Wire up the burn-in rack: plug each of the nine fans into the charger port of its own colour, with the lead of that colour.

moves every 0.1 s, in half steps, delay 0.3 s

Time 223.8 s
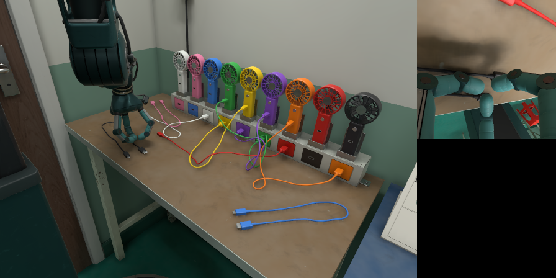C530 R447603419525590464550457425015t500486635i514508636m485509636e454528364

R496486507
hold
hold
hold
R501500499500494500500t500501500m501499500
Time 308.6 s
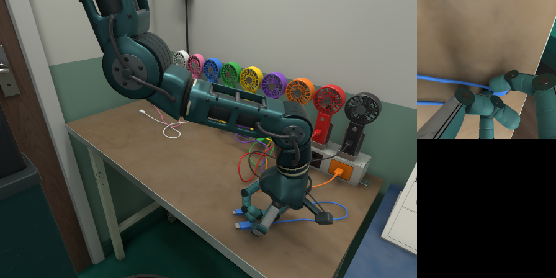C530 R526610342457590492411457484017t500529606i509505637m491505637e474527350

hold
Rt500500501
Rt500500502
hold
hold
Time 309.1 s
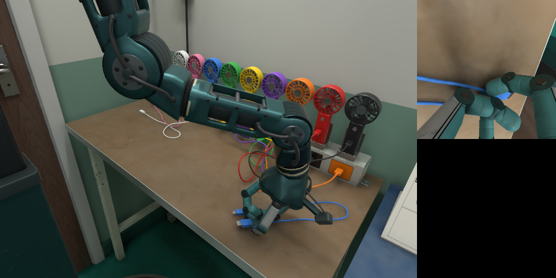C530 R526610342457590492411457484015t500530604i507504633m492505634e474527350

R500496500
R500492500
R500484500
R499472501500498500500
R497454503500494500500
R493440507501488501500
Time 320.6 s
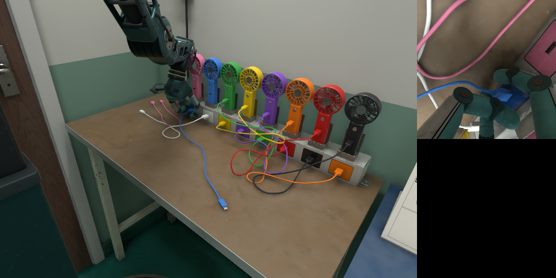C530 R482605469522595522565469569031t500530606i518510652m482510651e468526406

R485458484506500494500i508504485m492504485
R477460470512502489500i499499490m501499490
R469464447515508483500i493496497m507496497
R464464430517516481500i491495499m509495499
R471474412516528482500t500499500i489494500m511494500
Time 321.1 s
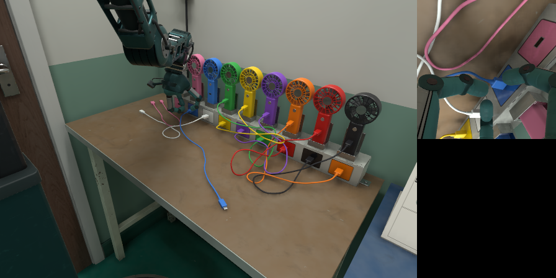C530 R480598467524594524565466568032t500489635i527516638m473516638e466530402

R483486401510540488500t500496500i496498500m504497500
R494498395504548493500t500503497i495497496m505497496
R503502395500552497500t500499500i498499500m502499500
R511504398499554501500t500500499i496498498m504498498
R518504403497556503500t500505496i489493493m512493493
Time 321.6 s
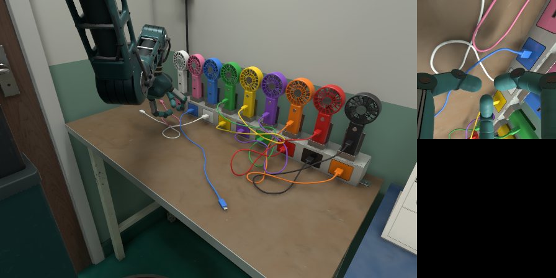C530 R474591446543586527572449547021t500483636i517510637m483510637e458543376

R524506406498556504500t500501501i498499501m502499501
R526504409500556503500t500504499i496497498m504497498
R529504412500558503500t500497504i504503505m495503505
R531504413500558503500t500498502
R532504415500556503500
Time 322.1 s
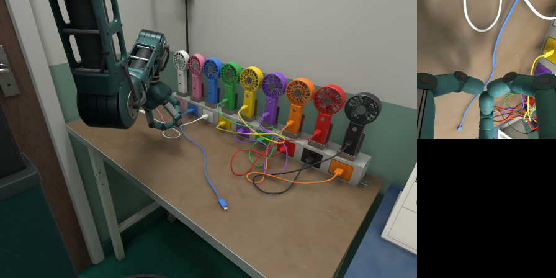C530 R479592419549587503587451507007t500487634i510506633m491505633e457546357

R533504413500556503500
R535504415501556501500
R536504419501556501500
R540502423500556500500
R549502429500556500500
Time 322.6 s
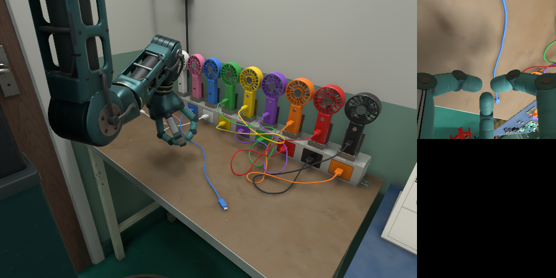C530 R488593394540589478579454458014t500485637i513507636m487508637e451546340

R553504433500558500500
R555504439500556500500
R549504450501546499500
R538502464501534499500
R525500477500522500500
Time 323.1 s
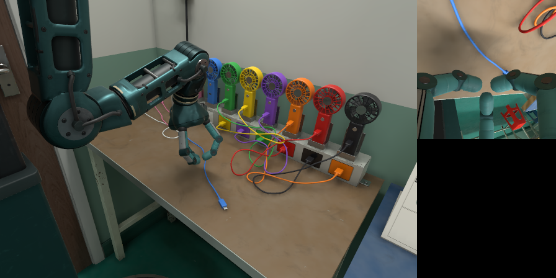C530 R498594376525590463552456427014t500485637i513507636m487508637e444545341

R516500485499514499500
R509502492499508499500
hold
hold
hold
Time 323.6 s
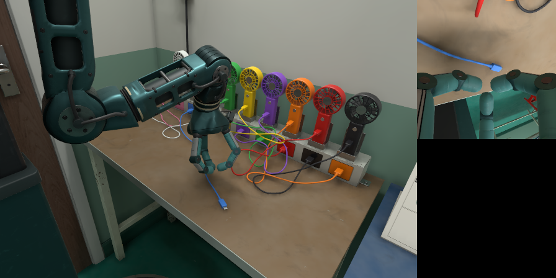C530 R506594369515590459532456416014t500485637i513507636m487508637e445546346

hold
hold
R501498501
hold
R501500501
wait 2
Rt500500507
Rt500509508
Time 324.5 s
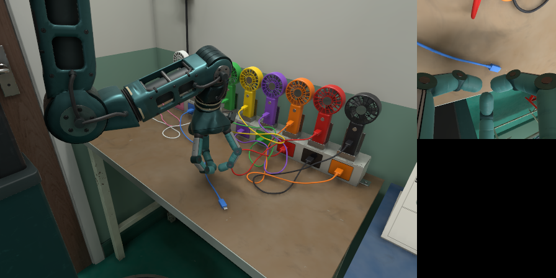C530 R506594369515590459532456416014t500485637i513507636m487508637e446546346

Rt500515500
Rt500523485
Rt500524482
Rt500521481
Rt500518481
Rt500516480
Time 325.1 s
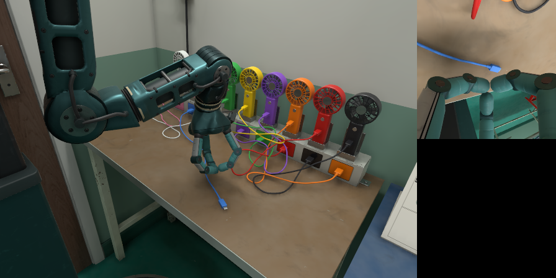C530 R506594369515590459532456416004t500499638i513507636m487508637e446546346

hold
hold
R502506496
R503514492
R503524486
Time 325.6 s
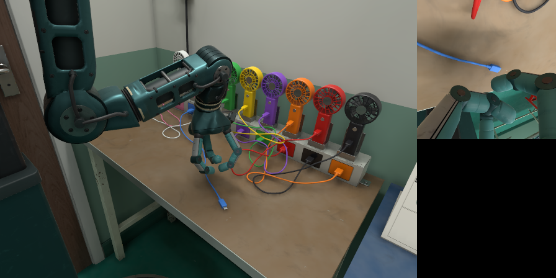C530 R506594369515590459532456416023t500528609i513508637m486508637e446546346

R503532483
R505540482t500500499
R506542483t500499498
R505536487
R503528492501500499500
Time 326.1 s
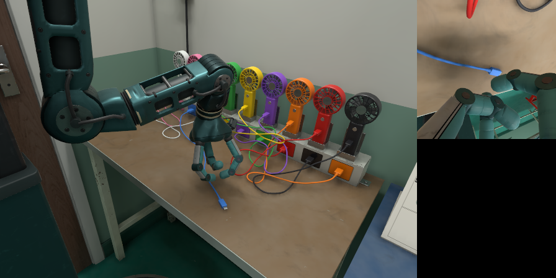C530 R507600366515590459532456416024t500530606i513508637m486508637e444546346

R500524494
R500522497t500501501
R500514497t500501502
R502506496
R503502494
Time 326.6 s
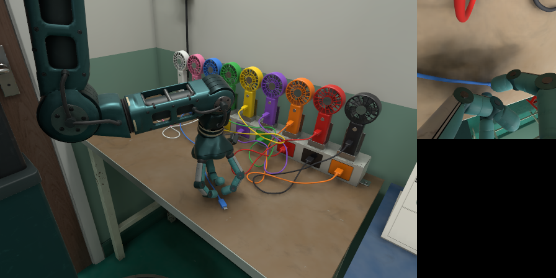C530 R508608363516590459531456416023t500529604i513508637m486508637e444545347

R503500494
Rt500500499
Rt500499498
hold
hold
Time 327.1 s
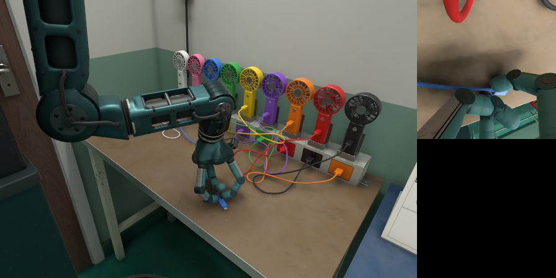C530 R509610362516590459531456416024t500530606i513508637m486508637e444545347

hold
Rt500501501i492495501m508495501
Rt500501502i487492489m513492489
Ri487492488m513492488
Ri487492487m513492487
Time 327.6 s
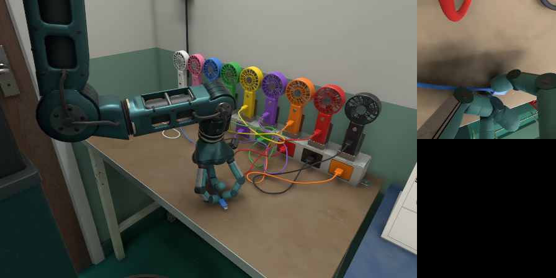C530 R509610362516590459531456416023t500529604i513508637m486508637e443545347

Ri487493487m513493487
Rt500500499i487493487
Rt500499498
hold
hold
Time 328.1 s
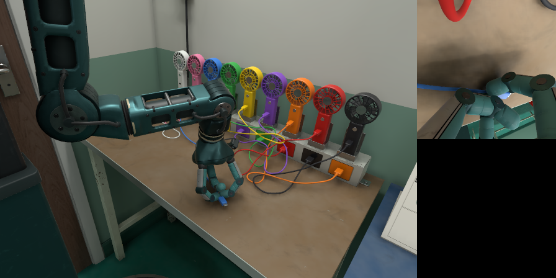C530 R509610362516590459531456416015t500530606i508504633m492505633e443545347

R500496500
R500484500e501484501
R500466500e501466501
R500452500e501456501
R500448500e501456501
R500450500e501456501
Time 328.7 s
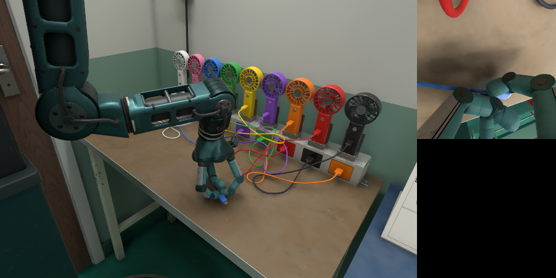C530 R509607362516590459531456416015t500529604i508504633m492505633e443545347

R500456500e501456501
R500462500e501456501
R500474500e501460501
hold
hold
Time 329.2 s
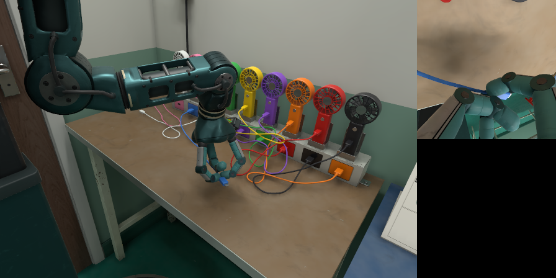C530 R509595362516590459531456416015t500529604i508504633m492505633e443533347

hold
hold
hold
R498498507500494500500
R494496517500488500500
R491494531500478500500
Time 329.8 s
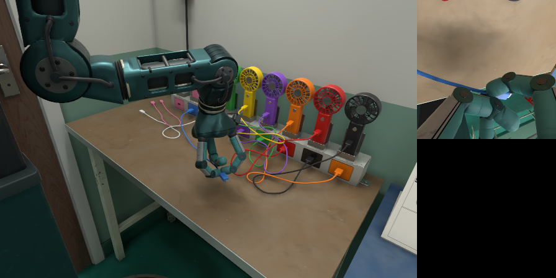C530 R509593362516590459531456416015t500529604i508504633m492505633e444528347

R487494545500468500500
R483492560500458500500
R480490572500450500500
R480488577501446501500
R480490577501446501500
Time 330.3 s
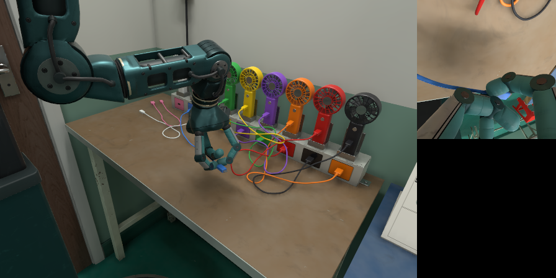C530 R507591369523590463546456423015t500529604i508504633m492505633e444528345

R480490577500446500500
R480490577500446500500
R478490576500446500500
R478490576500446500500
R480490574500446500500
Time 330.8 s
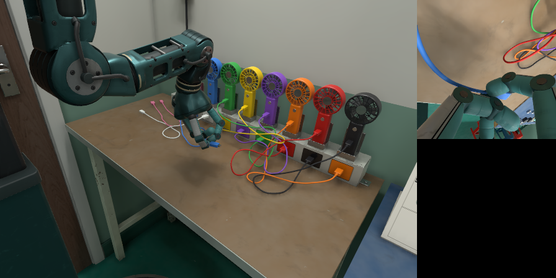C530 R501589390538590477577456454015t500529604i508504633m492505633e449528344

R481490576501446501500
R481490576501446501500
R481488576500446500500
R481490576500446500500
R481490576500446500500
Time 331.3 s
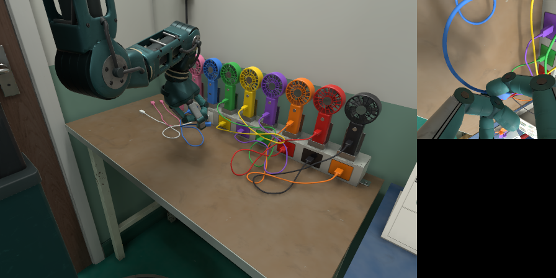C530 R496586410545589498589455496015t500529604i508504633m492505633e456529351

R481490576500446500500
R482488577501446501500
R487490579500446503500
R491494580498448504500
R504502574494460508500
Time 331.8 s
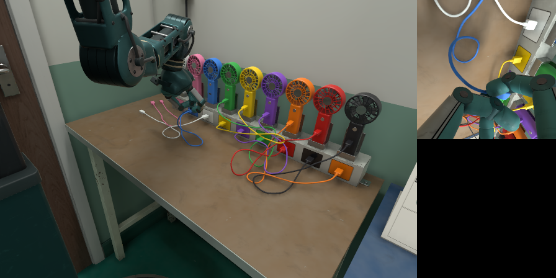C530 R491583431541589519580455539015t500529604i508504633m492505633e460528363

R517510561490474512500
R523512544490488510500
R519510529491494508500
R514506517494498506500
R510502510
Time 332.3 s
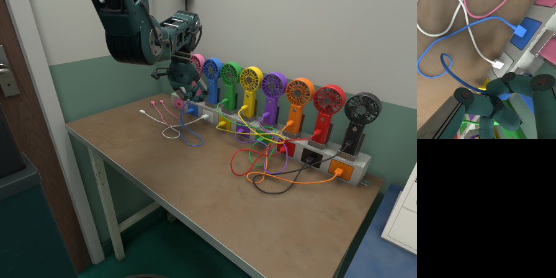C530 R491584450526593527565463567015t500529604i508504633m492505633e466523381

R504502504499500501500
hold
hold
hold
R506498503
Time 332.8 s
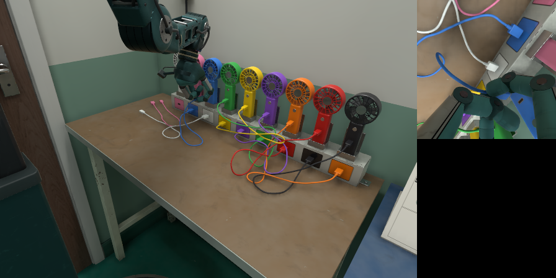C530 R493585453522595524565468569015t500529604i508504633m492505633e470519390

R510494507501502499500
R512494510500504497500
R512496510
R511496509
R510498507
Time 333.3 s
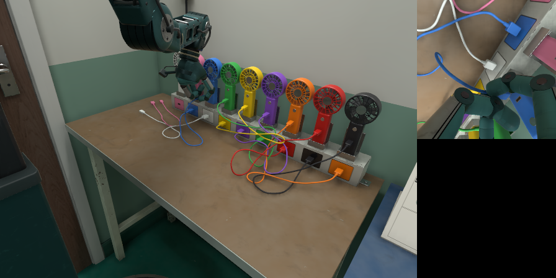C530 R495585454523594524565467568015t500529604i508504633m492505633e470519390

R506500506
R504500504
R504500504
R504500504
R506500506
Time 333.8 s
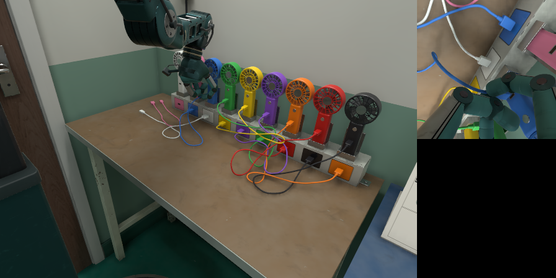C530 R497584456524594523566467568015t500529604i508504633m492505633e472517393

R507498507
R510498510
R514498515
R518498519
R521498522t500501501
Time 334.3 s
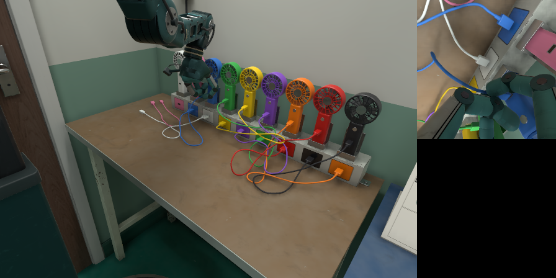C530 R497584457523594523565467568015t500529604i508504632m492505633e472516394

hold
R514498515t500501502
R507498507
R500498500
R499498499t500500498
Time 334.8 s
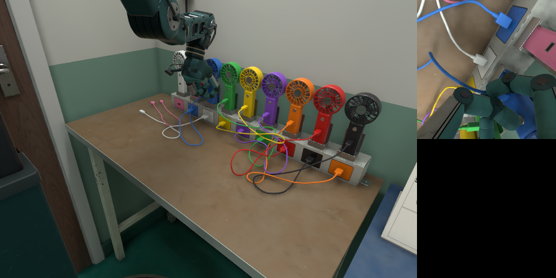C530 R499585458523595522565468568015t500530606i508504632m492505632e474514397

hold
hold
Rt500499500i505503507m495503506
Ri515509510m485509510
Rt500500501
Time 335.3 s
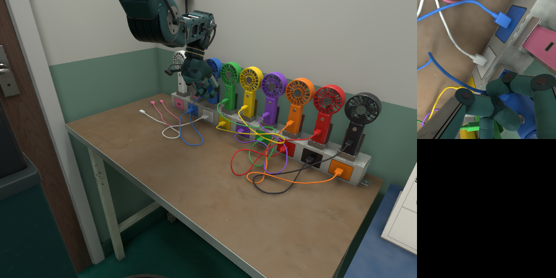C530 R498584458524594523566467568015t500530605i508504632m492505632e473515395

Rt500500501i516509508m484509508
Rt500500502i505503506m497502505
Rt500500501i494497503m506496503
Ri492495503m508495503
Ri492495502m508495502
